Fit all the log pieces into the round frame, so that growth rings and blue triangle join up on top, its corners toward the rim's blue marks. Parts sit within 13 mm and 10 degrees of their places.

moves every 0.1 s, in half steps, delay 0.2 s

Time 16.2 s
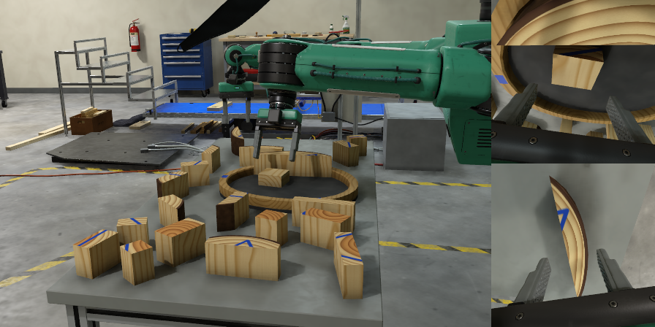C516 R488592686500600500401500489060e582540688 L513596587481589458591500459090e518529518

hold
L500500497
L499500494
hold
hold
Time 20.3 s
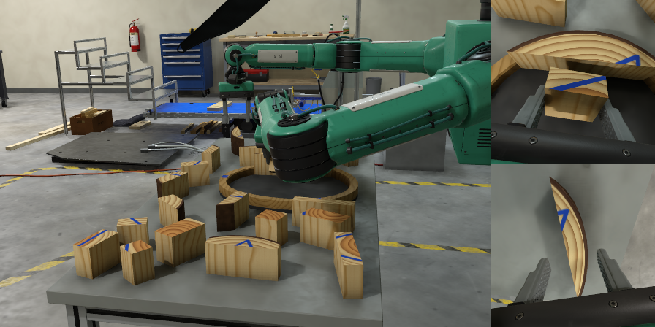C516 R488591685500600500401500489060e582540689 L520600592514575564596504474063e522561464

L512508507532494490500
L510506503521496494500
hold
L503500500
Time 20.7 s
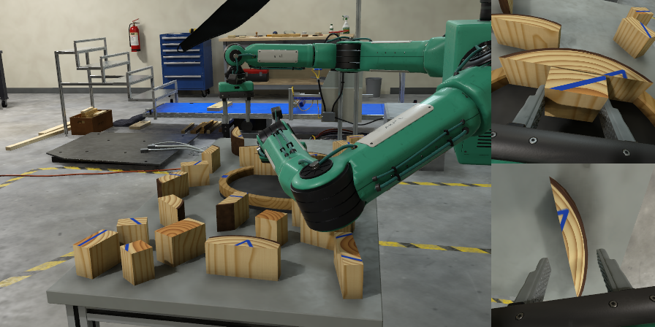C516 R488592685500600500401500489060e582540688 L524601594518548586598501479063e531577456

hold
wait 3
L504498501
hold
hold
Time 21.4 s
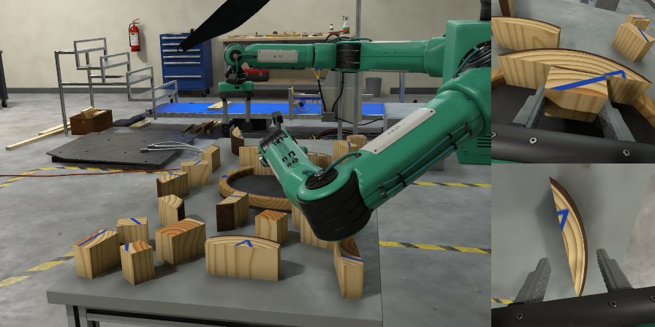C516 R488592685500600500401500489060e582540688 L524602595518544588598501479063e533579455

hold
Le492484501
Le482460500
Le476446501
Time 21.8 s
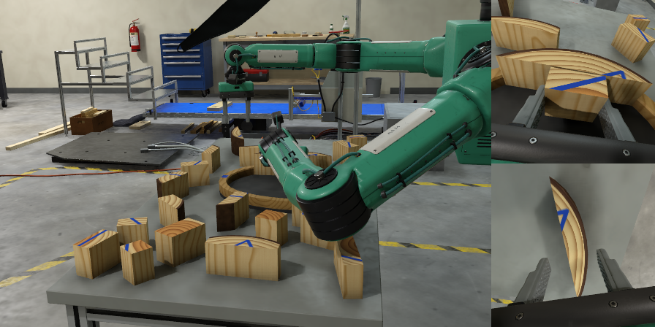C516 R488592685500600500401500489060e582540688 L524602595518544588598501479063e533579455

Le476444501
Le476444504
Le478446508
Le481450510
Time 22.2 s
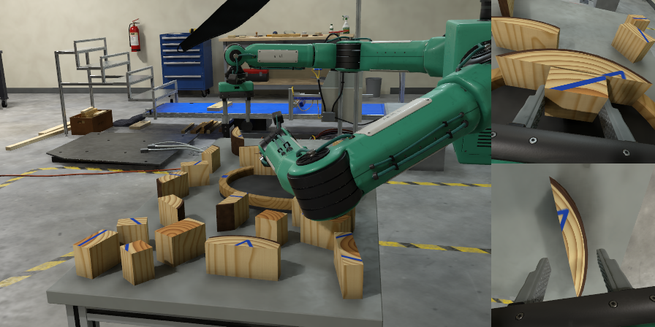C516 R488592685500600500401500489060e582540688 L525602595518544588598501479063e529569455

L501498498e488468508
Le495488506
hold
hold
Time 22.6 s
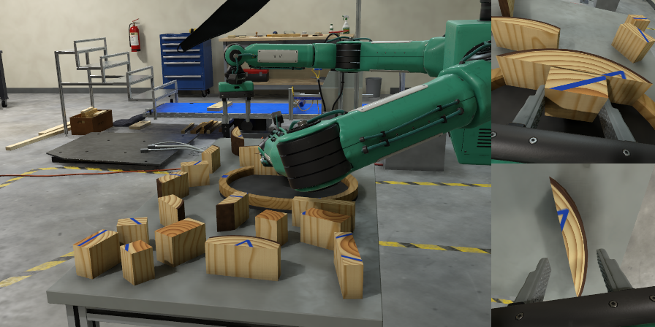C516 R488591685500600500401500489060e582540688 L524602595518544588598501479063e525558456

hold
R497514497500500500494 L503502505
R494532495500498500500 L507506511502502501500
R495546493 L506510515
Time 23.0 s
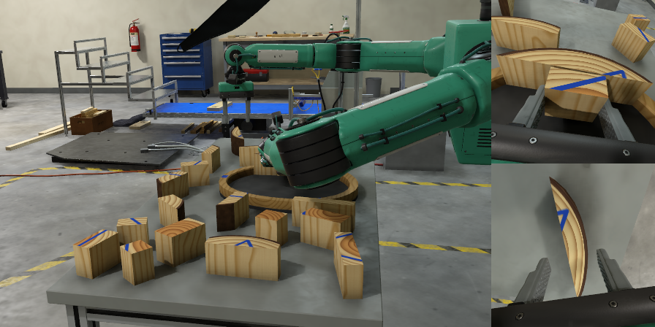C516 R488592685500600500401500489060e582540688 L524602595519544588598501479063e525558456

R500546497 L506510515
R503540500 L507506514
R503532500 L505502509
R503524500 L503502505
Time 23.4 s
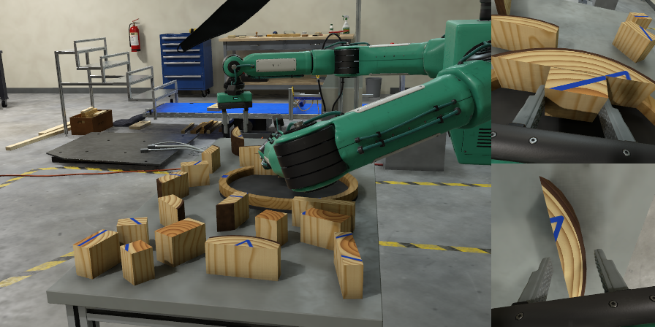C516 R487601685500600500401500488054e581544687 L525605598519543588598501478063e524560459

R501514498 L503502503
R501506498 L502502501
L503502500
L503502500
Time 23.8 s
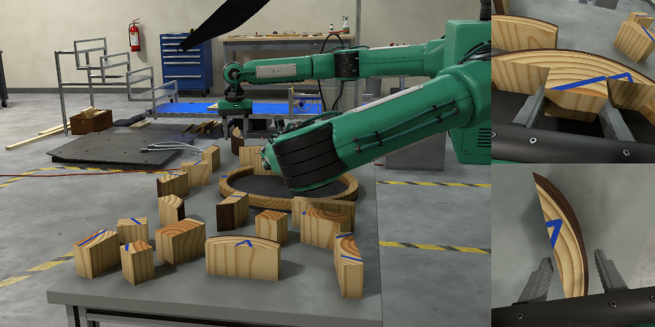C516 R487606685500600500401500488054e581546687 L526605599519543588598501478063e523560461

hold
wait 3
R504498498
R505498497
hold
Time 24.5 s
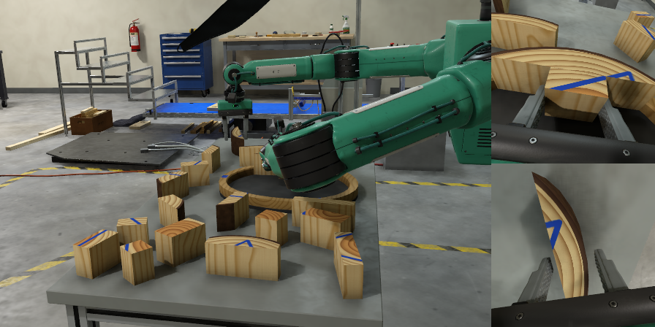C516 R487606685500600500401500488054e581546687 L526606599519544588598501478063e523561461

hold
hold
R501498498500500500460 L501498498500500500519
R501498498500500500460
R501498498502500501460
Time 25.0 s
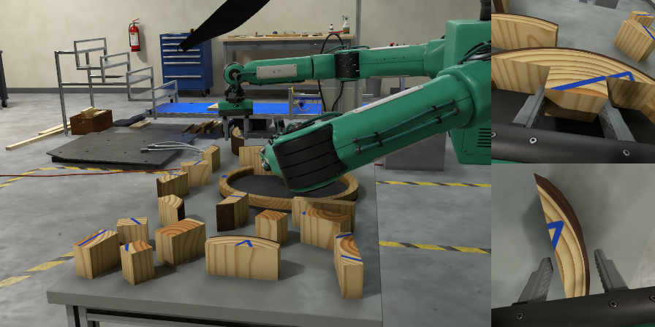C516 R487606685500600500401500488054e581547687 L526606599519544588598501478063e523561461

R503498500502500501490
R503486500500500500490 L503488500
R503468500500500500490 L503468500
R504436493502496501500 L503444497496512502500
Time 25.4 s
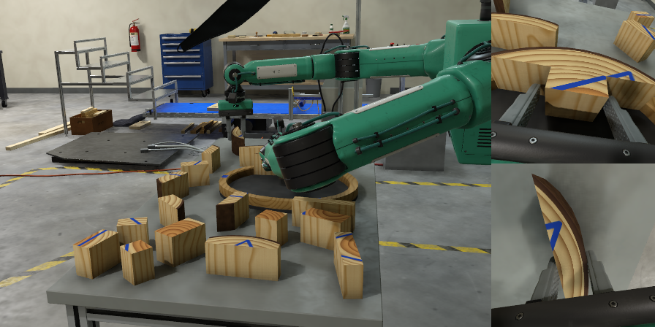C516 R487606685500600500401500488033e581547687 L526606599519544588598501478082e524561461

R506406484502488501500 L506428489489536504500
R511400458500480500500 L502422473481560508500e486480527
R520420418498474499500 L492432450478576511500e479470545
R529452389500470500500 L479450428480584515500e478462549
